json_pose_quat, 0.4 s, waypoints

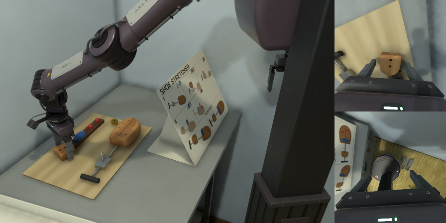R 274 -153 220, 0 -1 -100, -17 -99 1, 110. L 248 650 35, 0 0 -100, 82 57 0, 82. Camera -671 420 734, 84 -12 -52, -13 -99 2
{"right": {"position": [0.274, -0.153, 0.220], "rotation": [0.003, 0.996, -0.085, -0.002], "gripper": 0.110}, "left": {"position": [0.248, 0.650, 0.035], "rotation": [0.002, 0.463, 0.886, -0.001], "gripper": 0.082}}

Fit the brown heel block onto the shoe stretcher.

{"left": {"position": [0.248, 0.650, 0.033], "rotation": [0.001, 0.463, 0.886, 0.000], "gripper": 0.050}}
